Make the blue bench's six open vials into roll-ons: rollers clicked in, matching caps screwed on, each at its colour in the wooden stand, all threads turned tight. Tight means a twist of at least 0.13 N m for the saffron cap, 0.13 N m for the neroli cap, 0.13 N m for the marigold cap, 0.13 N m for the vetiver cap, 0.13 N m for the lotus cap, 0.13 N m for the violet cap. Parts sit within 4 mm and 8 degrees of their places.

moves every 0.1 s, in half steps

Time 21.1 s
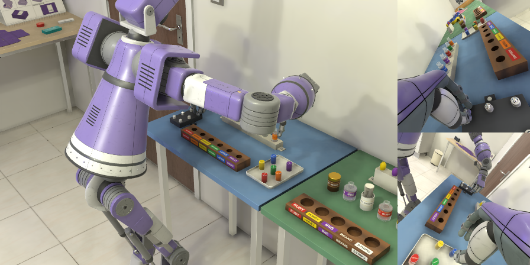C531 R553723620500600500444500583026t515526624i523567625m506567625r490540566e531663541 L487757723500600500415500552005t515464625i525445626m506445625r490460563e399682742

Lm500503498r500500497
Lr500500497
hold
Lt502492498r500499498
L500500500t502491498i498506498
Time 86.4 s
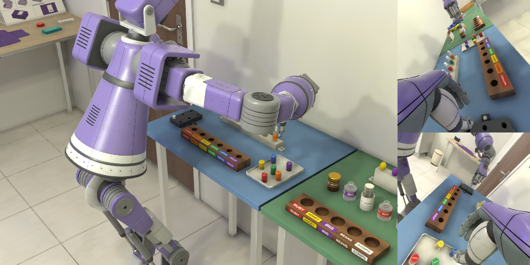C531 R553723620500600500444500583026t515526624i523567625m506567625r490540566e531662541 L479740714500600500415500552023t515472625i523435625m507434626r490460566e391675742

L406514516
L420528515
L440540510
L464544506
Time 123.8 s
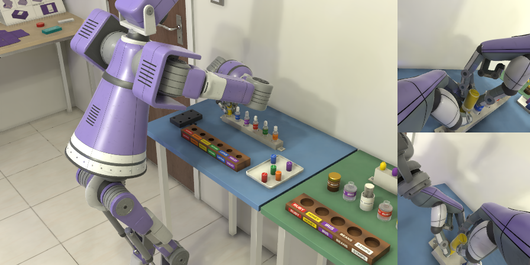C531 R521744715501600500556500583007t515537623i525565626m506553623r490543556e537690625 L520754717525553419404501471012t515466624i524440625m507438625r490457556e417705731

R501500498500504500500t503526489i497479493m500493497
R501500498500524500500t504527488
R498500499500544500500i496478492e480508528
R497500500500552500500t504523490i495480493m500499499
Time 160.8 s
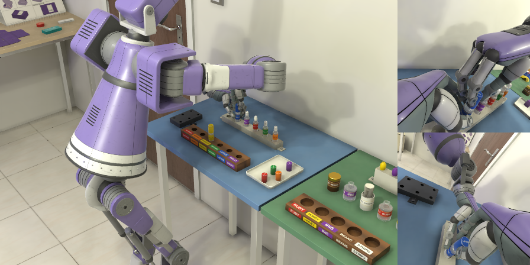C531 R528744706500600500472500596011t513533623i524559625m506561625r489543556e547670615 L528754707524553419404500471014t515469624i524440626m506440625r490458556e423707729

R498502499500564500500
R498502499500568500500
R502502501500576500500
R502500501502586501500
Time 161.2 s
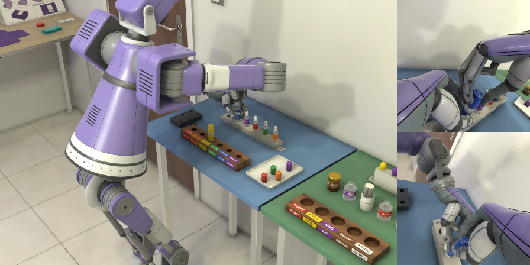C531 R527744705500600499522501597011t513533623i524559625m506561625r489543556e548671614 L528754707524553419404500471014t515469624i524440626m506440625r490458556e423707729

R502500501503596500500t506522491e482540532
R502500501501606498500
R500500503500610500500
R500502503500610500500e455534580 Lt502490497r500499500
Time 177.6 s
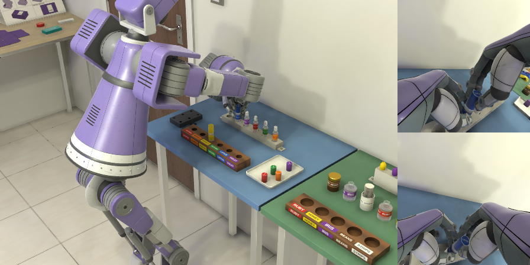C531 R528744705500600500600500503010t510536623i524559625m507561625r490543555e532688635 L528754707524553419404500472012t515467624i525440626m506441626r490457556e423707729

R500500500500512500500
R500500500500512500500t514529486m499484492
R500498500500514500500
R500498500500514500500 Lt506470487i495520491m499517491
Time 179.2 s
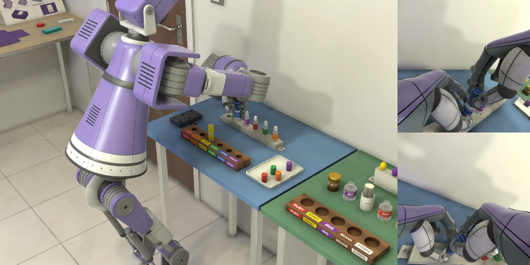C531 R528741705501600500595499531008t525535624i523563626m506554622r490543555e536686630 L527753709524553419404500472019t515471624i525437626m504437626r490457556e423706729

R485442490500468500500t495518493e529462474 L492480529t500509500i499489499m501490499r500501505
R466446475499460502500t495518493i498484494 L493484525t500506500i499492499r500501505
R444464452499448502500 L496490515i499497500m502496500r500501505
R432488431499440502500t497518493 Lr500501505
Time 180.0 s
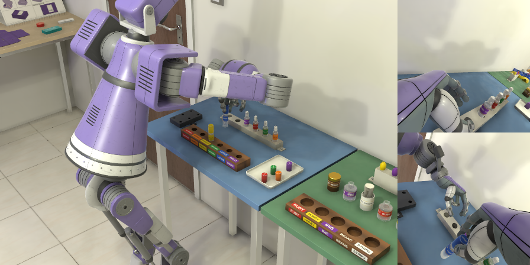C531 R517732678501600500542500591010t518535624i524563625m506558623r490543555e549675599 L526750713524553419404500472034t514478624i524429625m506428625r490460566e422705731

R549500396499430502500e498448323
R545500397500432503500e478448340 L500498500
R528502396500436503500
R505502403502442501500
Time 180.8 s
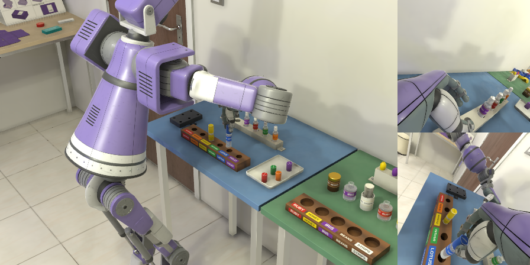C531 R516735647500600501471499596011t516535624i524562625m506559624r490543555e541664555 L526750713524553419404500472034t514478624i524429625m506428625r490460566e422705731

R494514495499490502500t499511496i498489496m501499500
R498506499
hold
Ri498490497
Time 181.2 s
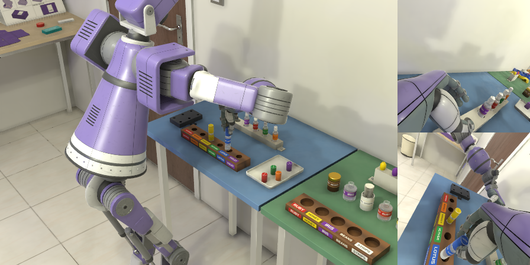C531 R516736646499600500468499595012t514534624i524562625m506560624r490543555e541664555 L526750713524553419404500472034t514478624i524429625m506428625r490460566e422705731

hold
R504502501
R507504504
R509504505
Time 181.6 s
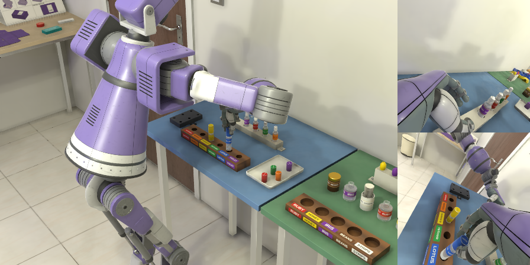C531 R517737647499600500468499595011t514534624i524562625m506560624r490543555e541665556 L526750713524553419404500472034t514478624i524429625m506428625r490460566e422705731

R507506504
R503510503
R500512500
R498512499
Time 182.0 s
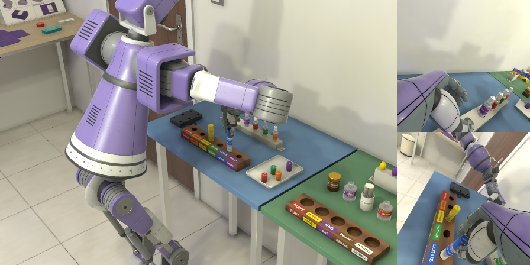C531 R518739647499600500468500595011t514534624i524562625m506560624r490543555e542665557 L526750713524553419404500472034t514478624i524429625m506428625r490460566e422705731

R500512500
R500512500t502512497
R500512500
R500512500
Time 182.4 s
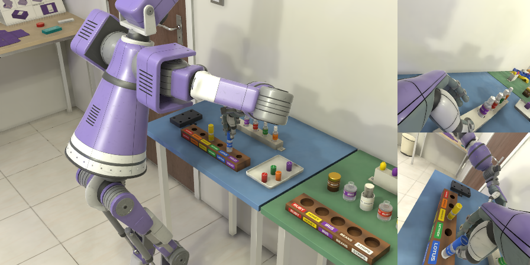C531 R518741647499600500468499595012t514534624i524562625m506560624r490543555e542666557 L526750713524553419404500472034t514478624i524429625m506428625r490460566e422705731

R500512500
R500512500
R500512500
R500512500
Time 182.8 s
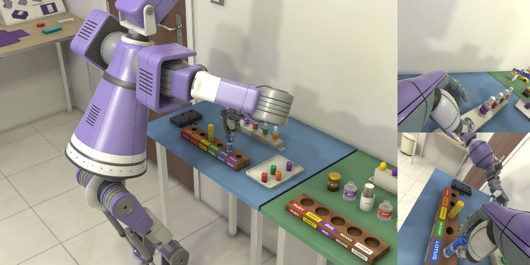C531 R518744647499600500468499595012t514534624i524562625m506560624r490543555e542667558 L526750713524553419404500472034t514478624i524429625m506428625r490460566e422705731

R500510500
R500506500
R500500500t502515495i497488496m500497500
hold
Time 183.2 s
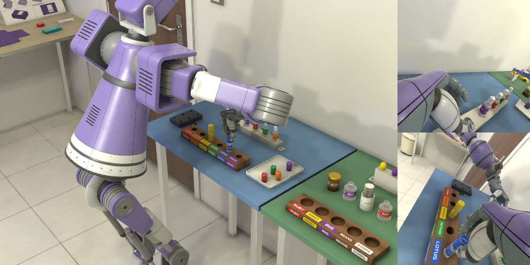C531 R517744647499600500468499595011t514534624i524562625m506560624r490543555e542667558 L526750713524553419404500472034t514478624i524429625m506428625r490460566e422705731

Rm500497499
hold
hold
hold
Rt502509497i499492498m500498500
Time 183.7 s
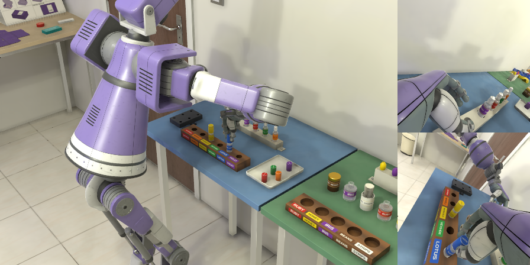C531 R517744647499600500468499595011t514534624i524562625m506559624r490543555e542667558 L526750713524553419404500472034t514478624i524429625m506428625r490460566e422705731

R501500498t500502500i500499500m500499500
Rt500499500i500501500m500501500
Rt500498500i499501500m500502500
Rt500498500i499502500m500503500
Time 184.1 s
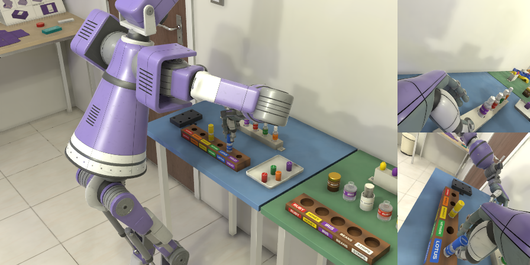C531 R518744647499600500468499595015t515532624i524564626m506560624r490543555e542667558 L526750713524553419404500472034t514478624i524429625m506428625r490460566e422705731

Rt500498500i500502500m500503500
Rt500494499i500505499m500505500r500499503
Rt500495500i500503500r500499505
Ri500501500m501504501r500499506
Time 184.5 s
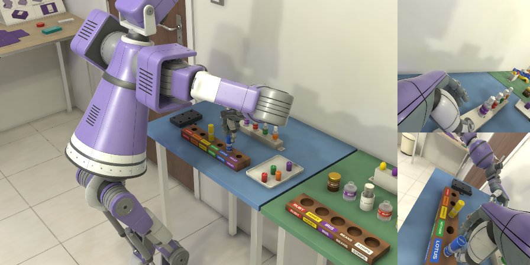C531 R518744647499600500468499595024t514528624i524568625m506565624r490542558e542667558 L526750713524553419404500472034t514478624i524429625m506428625r490460566e422705731

Rr500499506
Rr500499505
Rt501500500r500499504
R500498500
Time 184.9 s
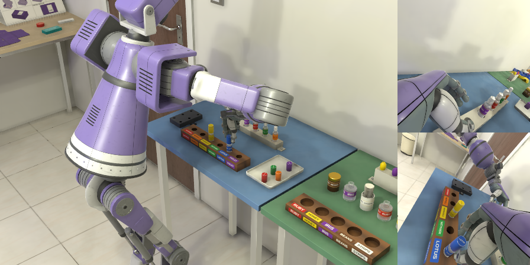C531 R518744647499600500468499595026t514526624i524567625m507567625r490541565e542667558 L526750713524553419404500472034t514478624i524429625m506428625r490460566e422705731

hold
R502492501
R500476500500496500500
R507460498498494499500
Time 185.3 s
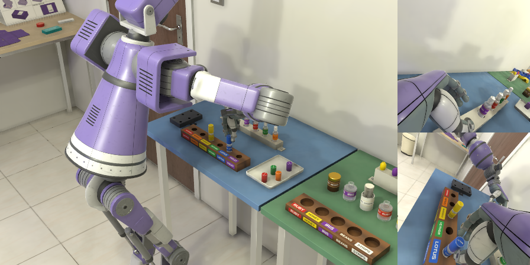C531 R518742647499600500467499595026t515526624i524567625m507567625r490541566e542667557 L526750713524553419404500472034t514478624i524429625m506428625r490460566e422705731

R520450491498492499500
R542456480500490500500
R573478464500490500500
R595500454500490500500
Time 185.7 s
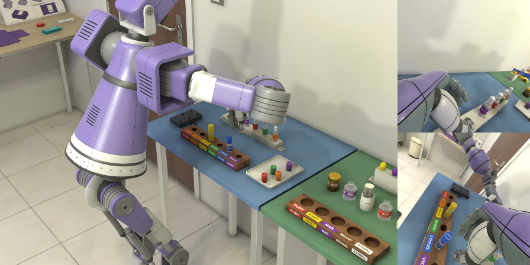C531 R526734643500600500462500592026t515526624i524567625m507567625r490541566e539663552 L526750713524553419404500472034t514478624i524429625m506428625r490460566e422705731

R603510450500490500500
R603512450500488500500
R603512450500488500500
R604514448500490500500 L505498497
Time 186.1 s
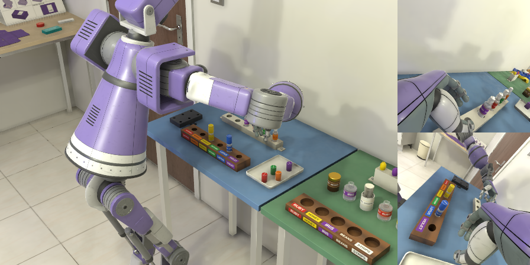C531 R547736633500600500455500589026t515526624i524567625m507567625r490541566e537663548 L526750713524553419404500472034t514478624i524429625m506428625r490460566e422705731

R602518451498490499500e512500517 L516494487
R590528457498490499500e518502528 L526492475
R565544471498490499500 L532494464
R539556480498490499500 L534500458
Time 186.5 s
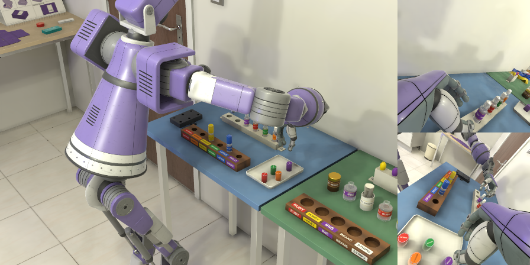C531 R565742624499600500449500586026t515526624i524567625m507567625r490541566e540664553 L530749709524553419404500472034t514478624i524429625m506428625r490460566e425704730

R518550491500492497500 L526506462
R505534497500494497500 L514510473
hold
R500504500
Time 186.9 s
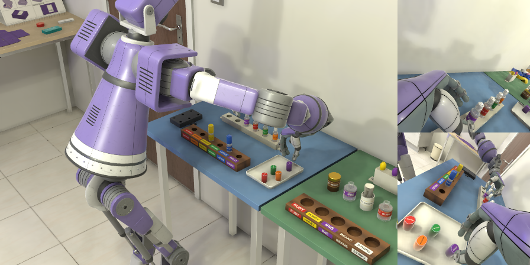C531 R568749623500600500445500583026t515526624i524567625m507567625r490541566e541667556 L534750703524553419404500472034t514478624i524429625m506428625r490460566e428706729

hold
hold
R501516498 L502504494
R501530498 L504510485498498499500
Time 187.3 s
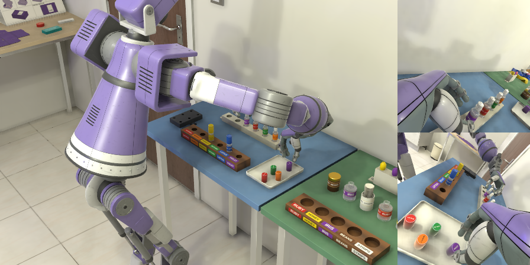C531 R568751623501600500445501583026t515526624i524567625m507567625r490541566e541668556 L534750702524553419404500472034t514478624i524429625m506428625r490460566e428706729

R503540500 L506516477
R502538501 L509516474
R500530500 L508512478
R500522500500500500500 L505510484
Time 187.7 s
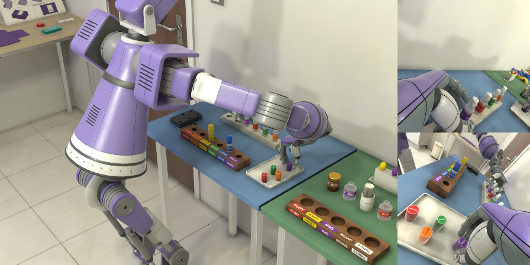C531 R568758623500600500445500583026t515526624i524567625m507567625r490541566e542671559 L536753697525553419404500471034t514478624i524429625m506428625r490460566e429708726

R500512500 L502506491
hold
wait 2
Rt500505500i500495500m500495500
hold
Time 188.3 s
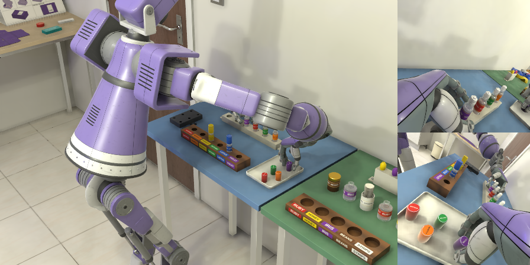C531 R568759623500600500445500583024t515527624i524566626m507566625r490541566e543672560 L536754697525553419404500471034t514478624i524429625m506428625r490460566e430709726

Rt500505500i500495500m500495500
Rt500504500i500495500m500495500
Rt500502499i500498499m500498499
Rt501511497i499495498m499496498r500500498
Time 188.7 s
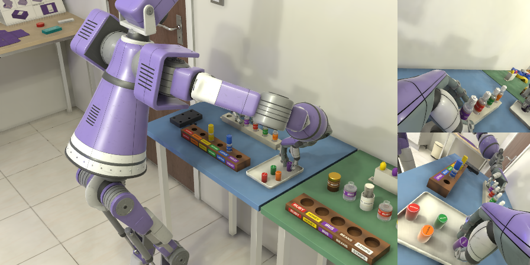C531 R568759623500600500445500583016t515530625i524561626m507561626r490541566e543672560 L536754697525553419404500471034t514478624i524429625m506428625r490460566e430709726

Rt502519493i498492497m499493496r500500497
Rt502521493i498491497m499492496
R500492500500498500500i498490497m500491496r500500497
R500480500500492500500t501515495i499491497m500492497r500500497
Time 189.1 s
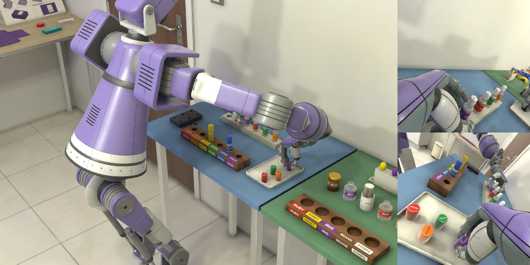C531 R568759623500600500444500583012t516534624i524561625m506561625r490541562e543671560 L536754697525553419404500471034t514478624i524429625m506428625r490460566e430709726

R500460500500486500500t500511497i499493498m500493498
R500440500500480500500r500500497e503474497
R499422504499478502500e503468497
R495406516500476503500t501514496m500493497r500501497e503468500
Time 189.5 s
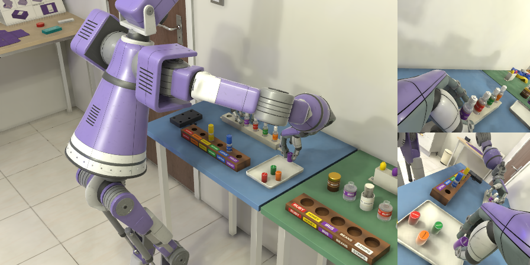C531 R568747623501600500434500575013t515533624i524560625m506561625r490541559e543667559 L536754697525553419404500471034t514478624i524429625m506428625r490460566e430709726

R482416537499476502500t502516494i498492497m500492496e507476511
R472440565500476500500t502518493i498491497r500501498e516484534
R462470588500476500500t502519493m500491496r500501499e526492560
R457488597500476500500
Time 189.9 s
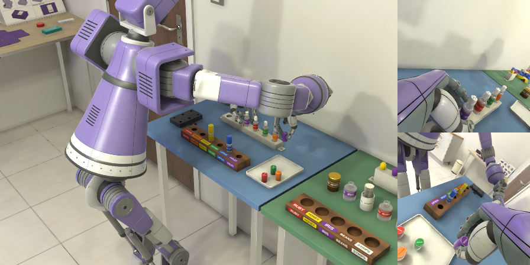C531 R563734635500600500423500563012t515533624i524560625m506561625r490542556e546663565 L536754697525553419404500471034t514478624i524429625m506428625r490460566e430709726

R455496600500476500500r500501499
R456500601500476503500
R457500599502476501500e518504595
R457502599500478500500e511502597
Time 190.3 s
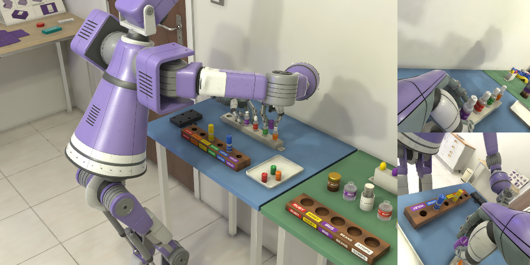C531 R554734655499600500413499549012t515533624i524560625m507561625r490543556e550664583 L536754697525553419404500471034t514478624i524429625m506428625r490460566e430709726

R456500601501478498500e506504600
R455500600500476500500e498508604
R456500598500476500500e491508606
R456498598500476500500e481508608
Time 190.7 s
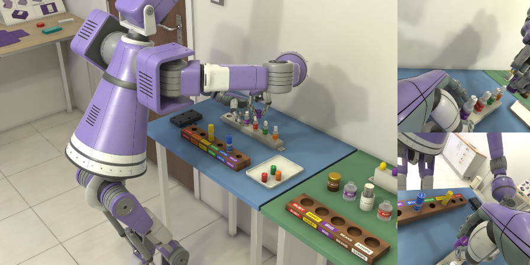C531 R545734676500600499406500533012t515533624i524560625m507561625r490543556e550665605 L536754697525553419404500471034t514478624i524429625m506428625r490460566e430709726

R459502591502478501500e475512603
R464504582503478500500e468512596
R473512561501480498500
R482516537501486498500
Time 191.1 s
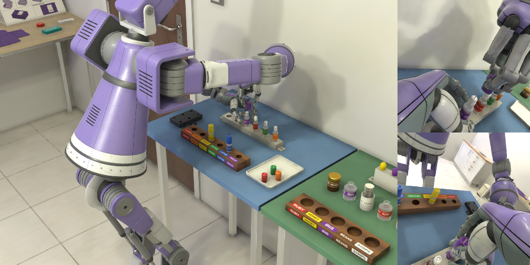C531 R537735693500600500402500518012t515533624i524560625m507561625r490543556e544668625 L536754697525553419404500471034t514478624i524429625m506428625r490460566e430709726

R492518516500492500500
hold
R500502503
hold
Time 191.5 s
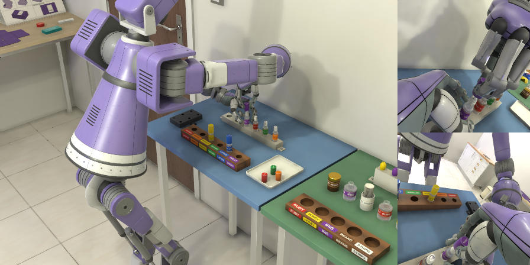C531 R536737695499600500401499514012t515533624i524560625m507561625r490543556e542670629 L536754696525553419404500471034t514478624i524429625m506428625r490460566e430709726

hold
R501502498 Lt501496501i499505500m500505500
R501508498
R501512498 Lt501496500i500505500m500505500
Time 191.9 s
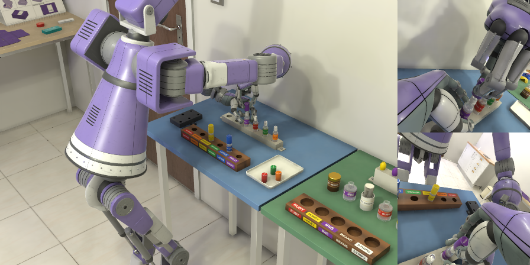C531 R536737695500600500401500514012t515533624i524560625m507561625r490543556e542670629 L536754697525553419404500471028t515475625i524432625m506432625r490460566e430709726

R500512500 Lt500495500i500505500m500505500
R500512500501500498500 Lt500495500i500505500m500505500
R500512500 Li500505500m500505500
R500512500 Lt500495500i500505500m500505500
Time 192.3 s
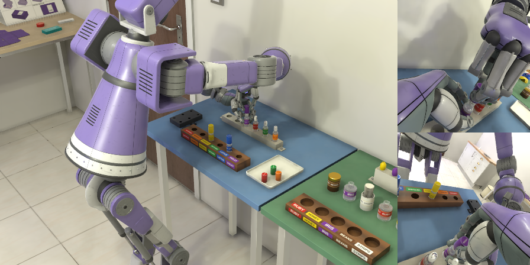C531 R536740695500600500401500514012t515533624i524560625m507561625r490543556e542672629 L536754697525553419404500471018t515470625i524438625m506437626r490460566e430709726

R500512500 Lt500499500i500505500m500503500
R500512500 Lt500498499i500501499m500501499
R500512500 Lt500493498i499502499m500503498r500500499
R500512500 Lt501487496i499504498m500505497r500500497
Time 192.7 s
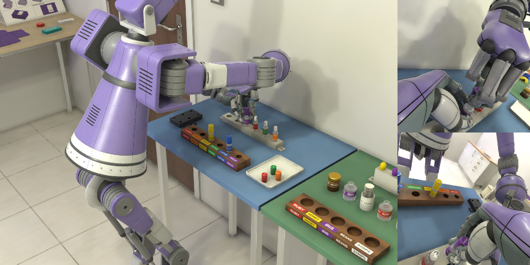C531 R536742695500600500401500514012t515533624i524560625m507561625r490543556e541673629 L536754697525553419404500471016t515470625i524439625m507439625r490460566e430709726

R500512500 Lt501486496i499506498m499506498
R500512500 Lr500500497
R500500500 Lr500500497
Lm500507497
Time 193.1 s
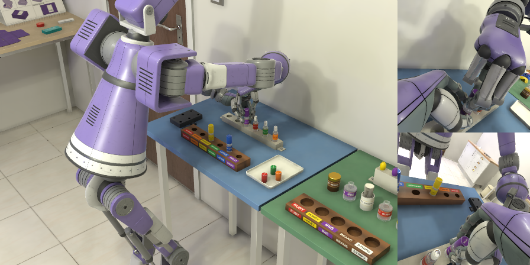C531 R536744695500600501401500514012t515533624i524560625m507561625r490543556e541674629 L536754696525553419404500471014t515469624i524440625m506439625r490460562e430709726

Lr500500497
hold
Lm500506498r500499497
hold
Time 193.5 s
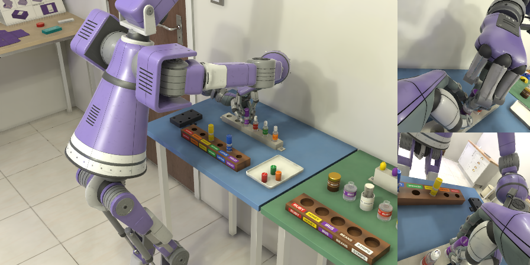C531 R536744695500600500401500514012t515533624i524560625m507561625r490543556e541674629 L536754697525553419404500471014t515469624i524440625m506439625r490459559e430709726

hold
R500500500500514500500t502521492i498489496m499489495 Lr500499498
R501500498500536500500t502522492
R501500498500566500500
